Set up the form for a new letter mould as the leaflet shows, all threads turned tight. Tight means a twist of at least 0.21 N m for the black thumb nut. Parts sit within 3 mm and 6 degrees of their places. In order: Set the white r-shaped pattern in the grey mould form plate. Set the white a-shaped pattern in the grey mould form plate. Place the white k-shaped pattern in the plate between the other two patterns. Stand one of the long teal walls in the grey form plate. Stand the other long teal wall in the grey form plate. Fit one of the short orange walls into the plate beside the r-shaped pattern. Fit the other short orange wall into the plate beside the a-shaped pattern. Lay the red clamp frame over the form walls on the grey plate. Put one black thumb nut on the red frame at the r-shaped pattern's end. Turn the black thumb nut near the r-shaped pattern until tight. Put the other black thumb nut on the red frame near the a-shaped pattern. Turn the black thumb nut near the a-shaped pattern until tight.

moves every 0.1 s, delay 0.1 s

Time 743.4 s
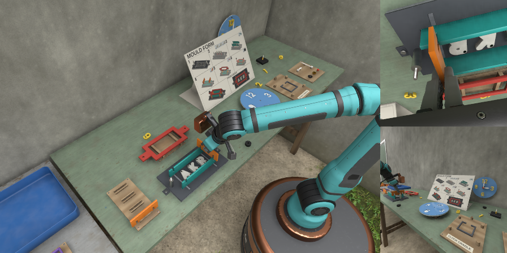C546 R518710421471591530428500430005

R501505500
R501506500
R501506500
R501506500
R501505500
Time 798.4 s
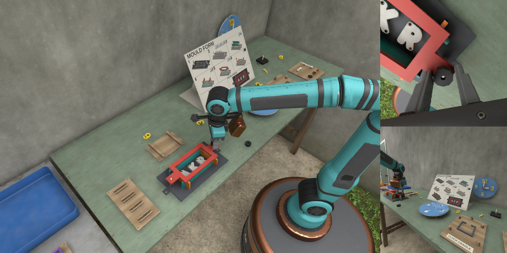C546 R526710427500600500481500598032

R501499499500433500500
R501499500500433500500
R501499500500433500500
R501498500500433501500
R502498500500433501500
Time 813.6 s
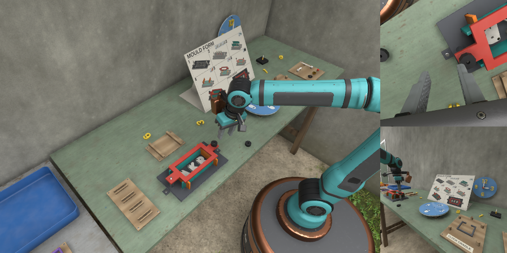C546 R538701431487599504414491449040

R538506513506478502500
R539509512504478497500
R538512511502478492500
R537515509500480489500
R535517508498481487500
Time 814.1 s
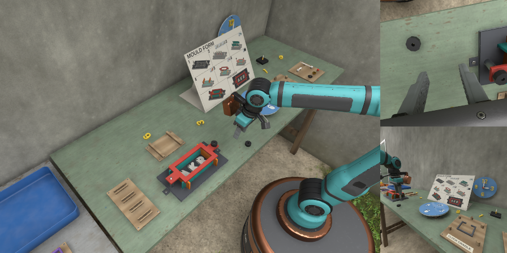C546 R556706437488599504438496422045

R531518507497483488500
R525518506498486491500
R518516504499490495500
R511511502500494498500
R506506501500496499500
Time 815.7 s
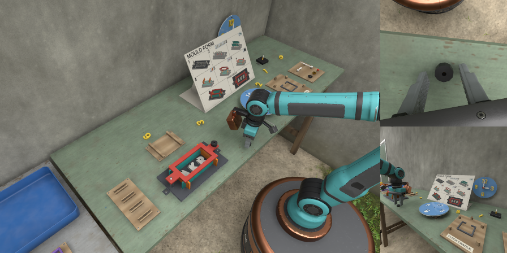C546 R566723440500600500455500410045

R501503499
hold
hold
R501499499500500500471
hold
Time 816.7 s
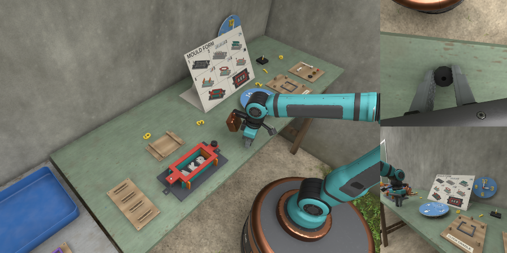C546 R566726440500600500455500410025

R498491497500497500500
R493483494500493501500
R483473488501485503500
R473468482503478506500
R462466477505471510500
R457468474507467514500
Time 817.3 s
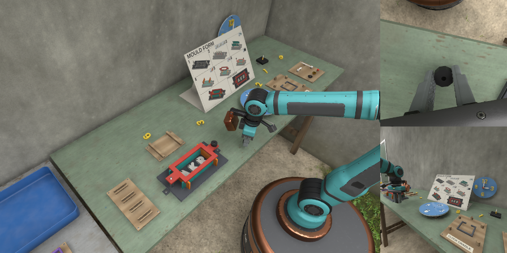C546 R561718437497600501469501405025

R454471473508466517500
R454474473510466519500
R453476472510465518500
R453478471511464516500
R453479470511463511500
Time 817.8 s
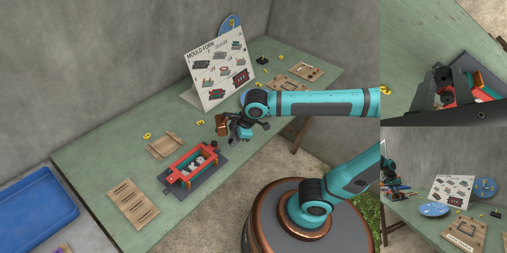C546 R542706426473596507517512402025

R452481468511462506500
R452483467512462502500
R452485467512461500500
R454487467511462496500
R455489468510462492500
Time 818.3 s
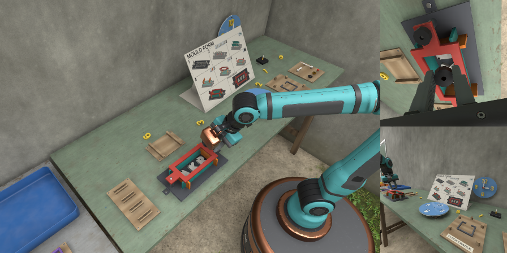C546 R521698412461592504564530429025

R457491468509464486500
R459493469508465483500
R460495469507466480500
R460497469505466480500
R458500469504467482500
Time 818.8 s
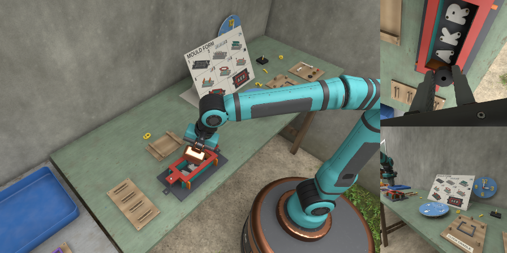C546 R503695399479598500595521477025

R459503469503469485500
R465508474502475491500
R474510481501481495500
R486510490500489499500
R495507495
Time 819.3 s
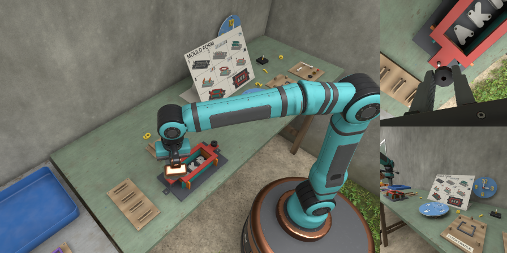C546 R485698387500600500598500522025

R500504499
hold
R501500500500500500500
R501499500
hold
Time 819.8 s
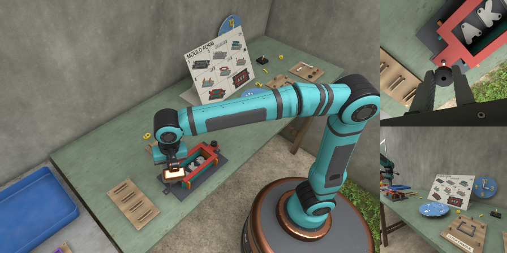C546 R484699386499600500597501524025

hold
R501501500
R501503500
R501505500
R501505500
R501505500
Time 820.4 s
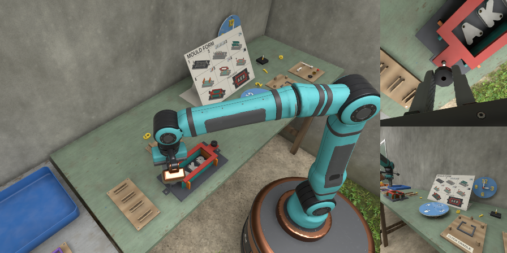C546 R484701386500600500597500524025

R501506500
R502506500
R502506500
R502505500
R501505500
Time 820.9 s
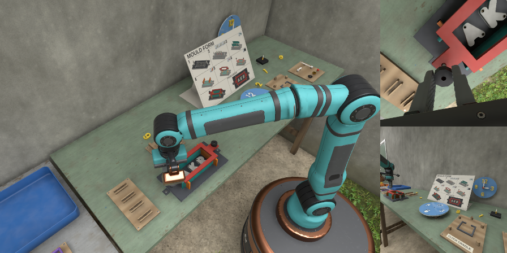C546 R484704386500600500597500524025

R501505500
R501505500
R501505500
R502505500
R502506500
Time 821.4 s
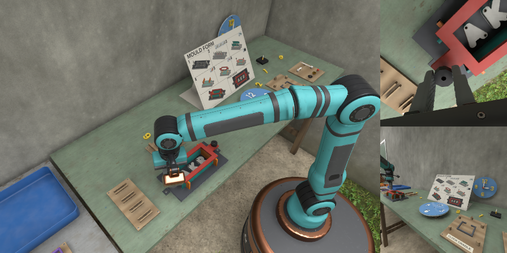C546 R484707386499600500597500524025

R502506500
R501505500
R501505500
hold
R501502500500500500500
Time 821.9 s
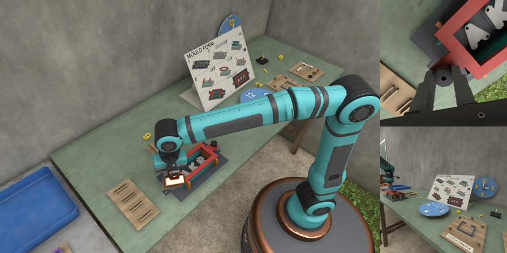C546 R484709386500600500597500524025

R501499500
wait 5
R501499499500521500500
R501499499500543500500
R501499499500560500500
R501499499500564500500
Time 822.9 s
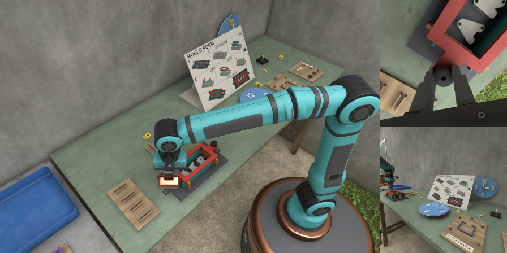C546 R484710386500600500600500495025

R501499499500565500500
R501499499500565500500
R500499499500565500500
R500499499499565500500
R500499499499565500500
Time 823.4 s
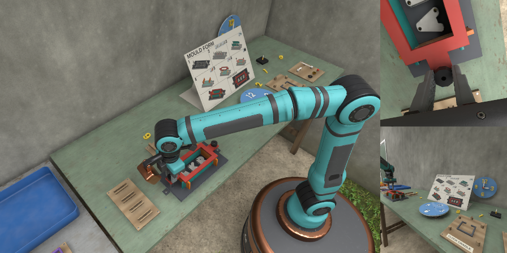C546 R485710386500600500545500411025

R500499499499565500500
R500499499500565501500
R500499499500565501500
R500499500500565501500
R500499500500565501500
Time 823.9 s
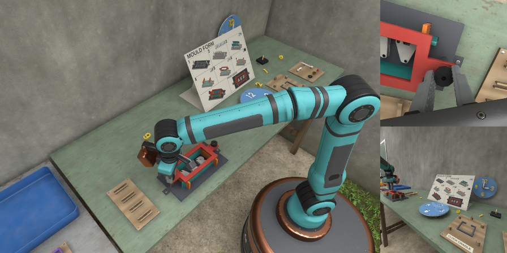C546 R485710386500600500452500412025

R500499500500565501500
R500499500500565500500
R500499500500565500500
R500499500500565500500
R501499500500565500500
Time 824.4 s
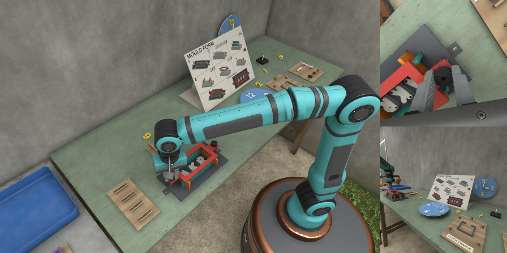C546 R484710385500600500402500479025

R501499500500565500500
R501499500500566500500
R501499500500565500500
R501499500500565500500
R501499500500561500500
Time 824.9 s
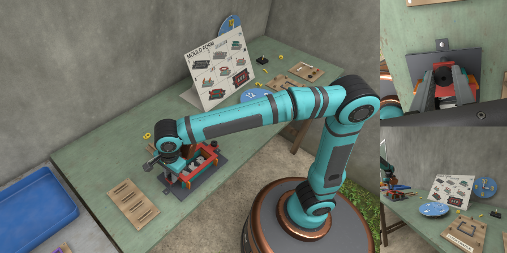C546 R484710386500600500435500576025

R501499500500543500500
R502499500500523500500
hold
hold
hold
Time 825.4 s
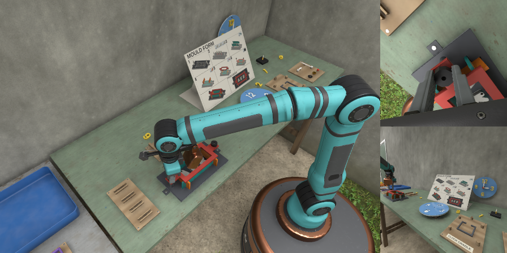C546 R484710386500600500469500595025

R502499500500499500510
R502499500500499500508
hold
R501498500
R501498500500496500500
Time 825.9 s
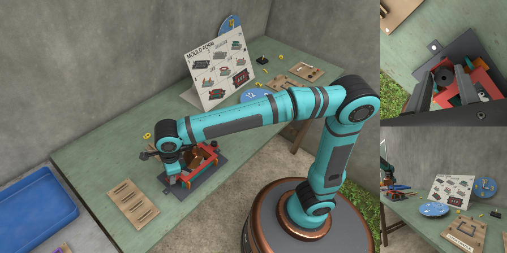C546 R484710386500600500468500595033

R501498500500477500500
R501498500500455500500
R501498500500438500500
R501499500500432500500
R502499500500430500500
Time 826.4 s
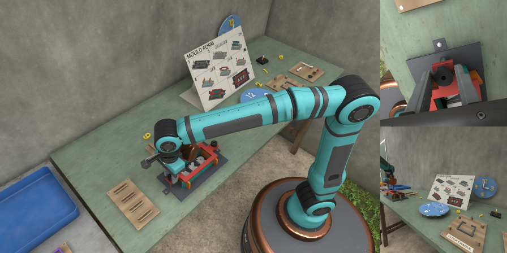C546 R484710386500600500419500558033

R502499500500430501500
R502498500500430501500
R501498500500430501500
R501498500500430500500
R501499500500430500500
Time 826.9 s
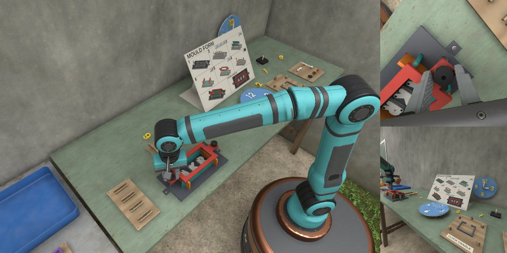C546 R484710386500600500409500459033

R501499500500430500500
R501498500500431501500
R501498500500431501500
R502498500500431501500
R502499500500430500500
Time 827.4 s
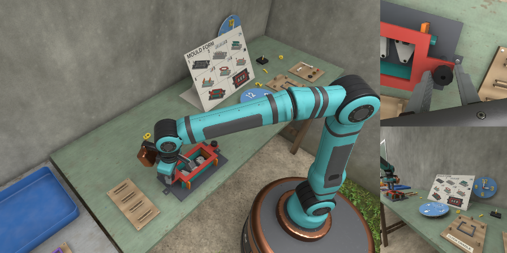C546 R484710386500600500479500402033

R502499500500430500500
R501498500500430500500
R501498500500430500500
R501498500500430500500
R501499500500430500500
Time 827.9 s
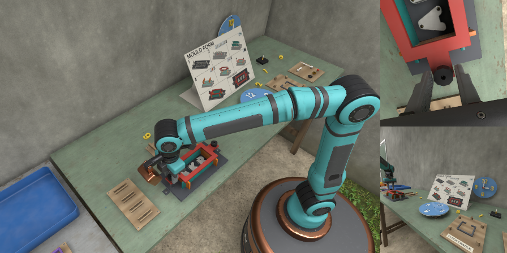C546 R484710386500600500574500433033

R501499500500430500500
R501498500500431500500
R501498500500431500500
R501498500500430500500
R501499500500430500500
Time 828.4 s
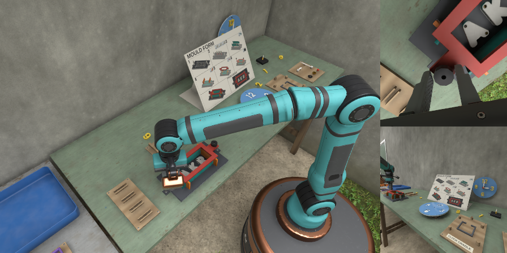C546 R484710386500600500596500529033

R502499500500430500500
R502499500500430500500
R501498500500434500500
R501498500501454500500
R501498500501476500500
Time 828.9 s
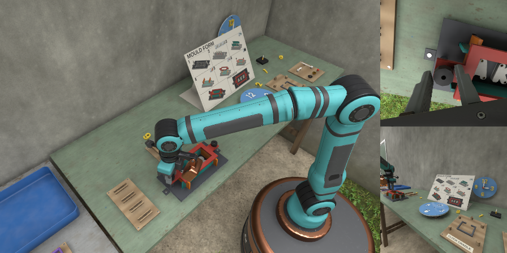C546 R484710386500600500519500598033

hold
R501499500500499500483
R501499500
hold
hold
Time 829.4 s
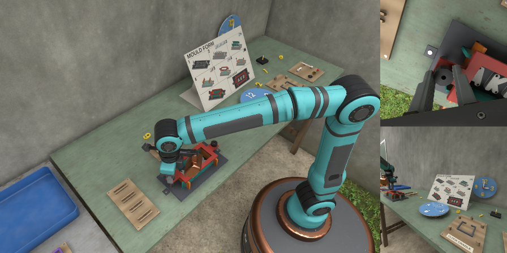C546 R484710386500600500513500599026

R501499499500504500500
R501499499500523500500
R501499499500545500500
R501499500500562500500
R501499500500569500500
R501499500500570500500
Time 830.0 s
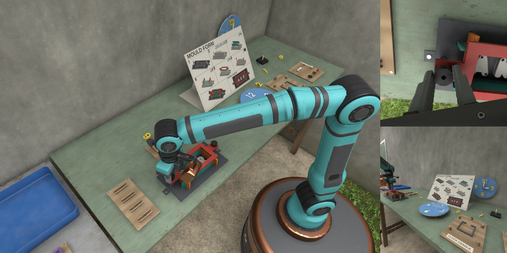C546 R484710386500600500560500580026

R501499499500570500500
R501499499500570500500
R501499499500570500500
R501499499500570500500
R501499499500570500500
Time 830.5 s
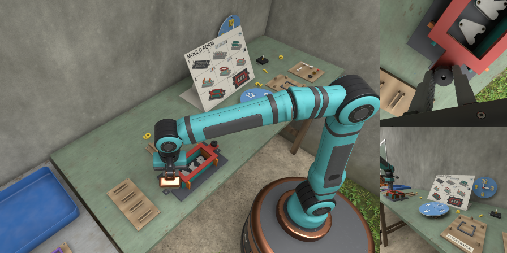C546 R484710386500600500600500498026

R501499499500570500500
R501499499500570501500
R501499499500570501500
R501499499500570501500
R501499499500570500500
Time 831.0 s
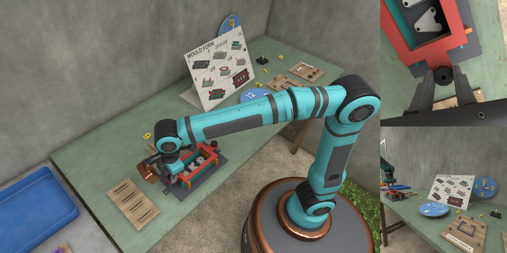C546 R484710386500600500540500408026

R501499499500569500500
R501499499500569501500
R501499499500570501500
R501499499500570500500
R501499499500570500500
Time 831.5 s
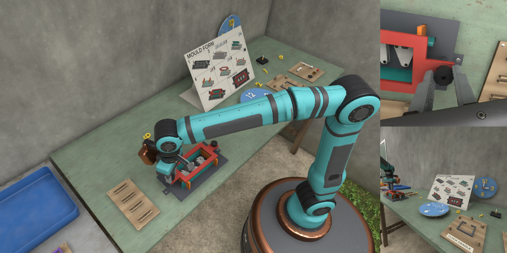C546 R484710386500600500450500413026

R501499499500570500500
R501499499500570500500
R501499499500570500500
R501499499500570500500
R501499499500570500500
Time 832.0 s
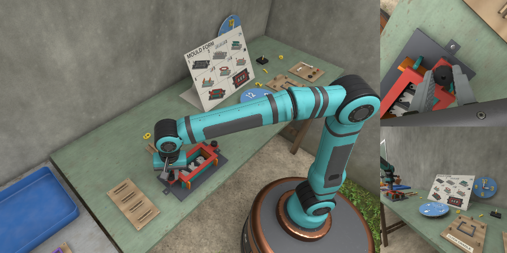C546 R484710386500600500401500510026

R501499499500569500500
R501499499500569500500
R501499499500566500500
R501499499500547500500
R501499499500525500500
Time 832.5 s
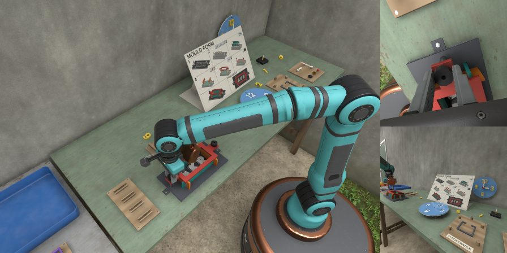C546 R484710386500600500448500586026

hold
hold
hold
R501499500500500500500
hold
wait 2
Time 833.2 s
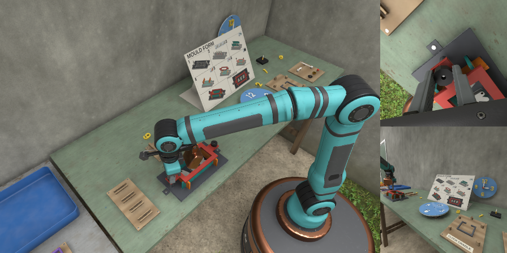C546 R484710386500600500469500595026

R501499500500500500500
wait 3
R501499500500500500510
R501499500500500500506
hold
R502498500500486500500
R502498499500467500500
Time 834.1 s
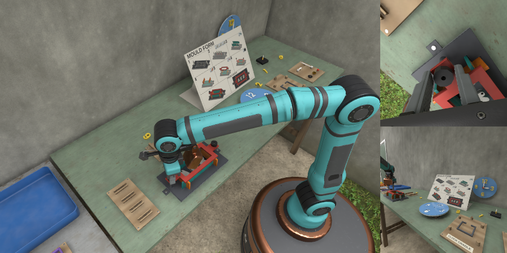C546 R484710386500600500469500595032

R502498499500449501500
R501498499500439501500
R501498500500435501500
R501498500500433500500
R501499500501433500500
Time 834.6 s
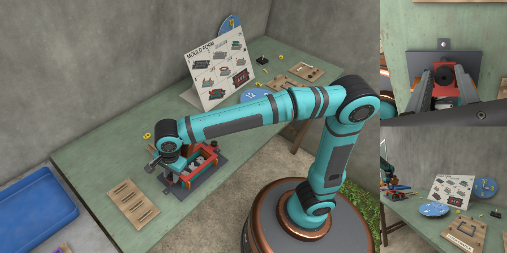C546 R484710386500600500407500536032

R501499500501433500500
R502499500500434500500
R502498500500434500500
R501498500500434500500
R501498500500433501500
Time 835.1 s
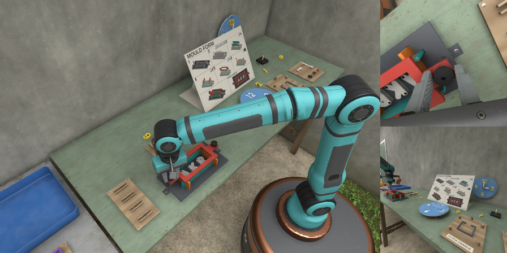C546 R484710386501600500413501450032

R501499500500433501500
R502499500500433500500
R502499500500434500500
R501498500500434500500
R501498500499434500500
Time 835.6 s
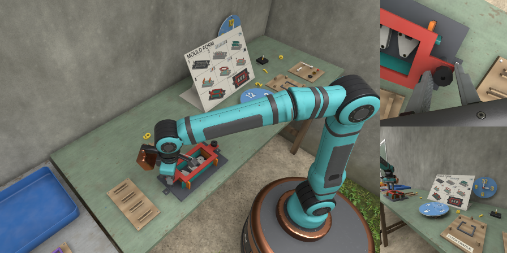C546 R484710385500600500495500400032

R501498500500433500500
R501499500500433500500
R501499500500433500500
R501499500500434500500
R501498500500434500500
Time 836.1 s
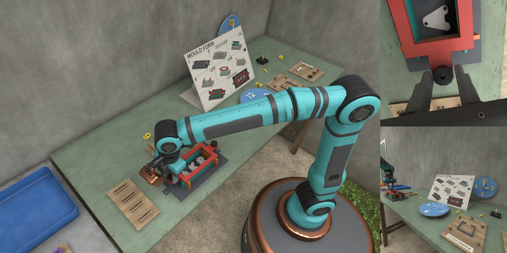C546 R484710386500600500586500450032

R501498500500434500500
R502498500500433500500
R502499500500433500500
R501499500500433500500
R501499500500444500500
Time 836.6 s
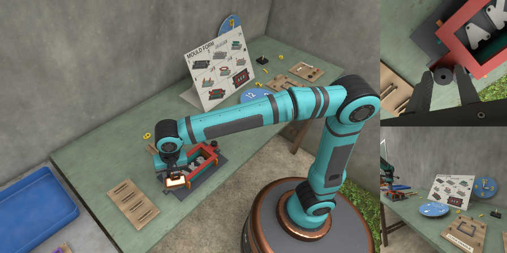C546 R484710385499600500589500545032

R501498500500465500500
R501498500500485500500
hold
R501499500500500500483
hold
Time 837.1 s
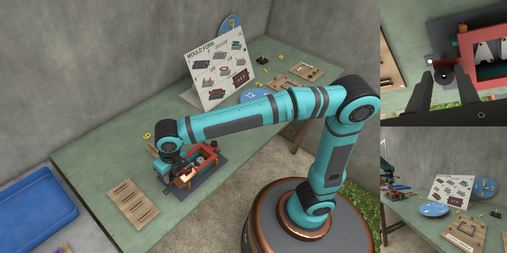C546 R484710386500600500571500570025

R501499500500500500500
hold
R501499500500510500500
R501499500500531500500
R501499499500551500500
R501499499500562500500
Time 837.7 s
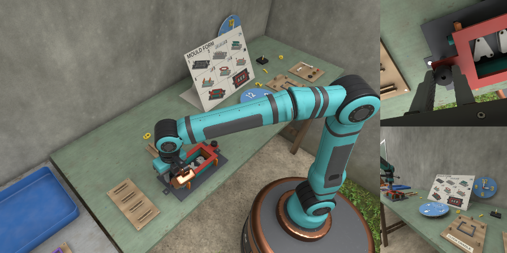C546 R484710386500600500588500547025

R501499499500566500500
R501499500500566500500
R501499500500567500500
R501499500500567500500
R501499500500567500500
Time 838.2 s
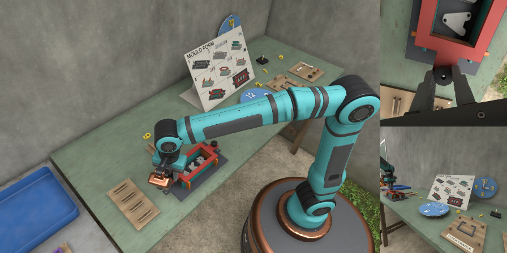C546 R484710386500600500592500462025

R501499499500566500500
R501499499500566500500
R501499499500566500500
R501499499500567500500
R501499499500567500500
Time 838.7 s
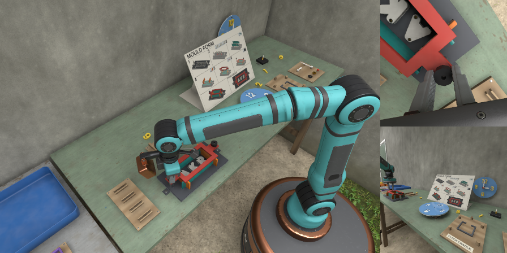C546 R484710386500600500509500400025

R501499499500567501500
R501499499500567501500
R501499499500566501500
R501499499500566501500
R501499499500566501500
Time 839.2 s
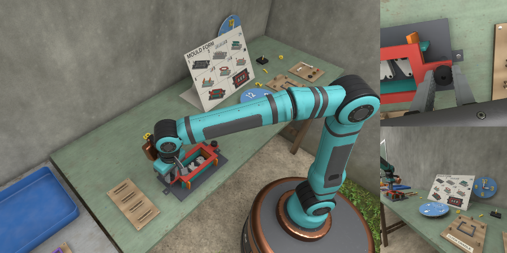C546 R484710386500600500428500431025

R501499499500567501500
R501499499500567501500
R501499499500567501500
R501499499500567501500
R501499499500566501500
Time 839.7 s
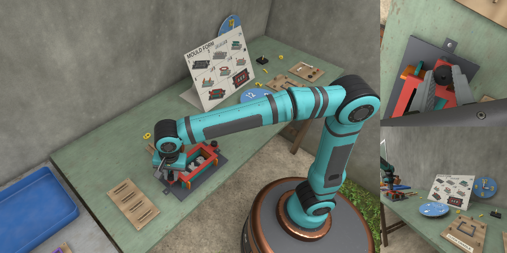C546 R484710386500600500406500533025

R501499499500566501500
R501499499500566501500
R501499499500557501500
R501499499500536501500
R501499499500516501500
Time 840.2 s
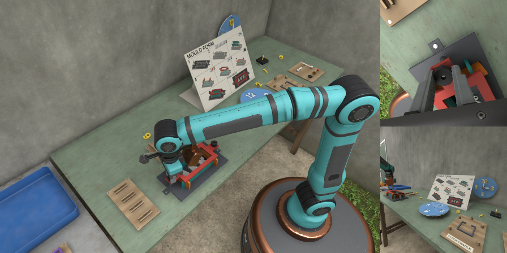C546 R484710386500600500461500592025

hold
hold
hold
R501499500500500500500
hold
hold
hold
R501499500500500500500
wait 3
R501499500500500500510
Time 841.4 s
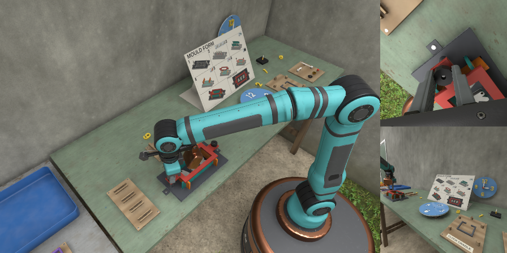C546 R484710386501600500469500595025

R501499500500500500508
hold
hold
R502498500500496501500
R501498500500479501500
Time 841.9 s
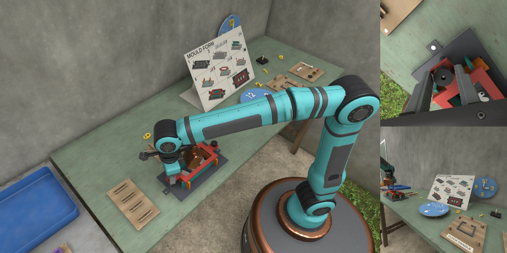C546 R484710386501600500468500595033

R502498499500460501500
R501498499500445500500
R501499499500438500500
R501499500500435500500
R501499500500434500500
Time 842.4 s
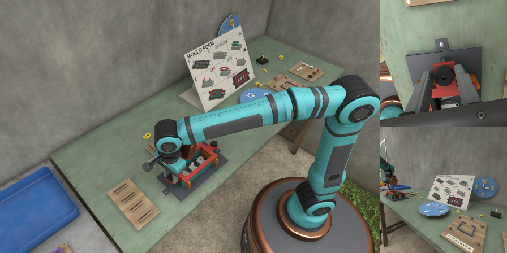C546 R484710386500600500412500548033

R502498500500434500500
R502498500500434500500
R501498500500434501500
R501499500500435501500
R501499500500435501500
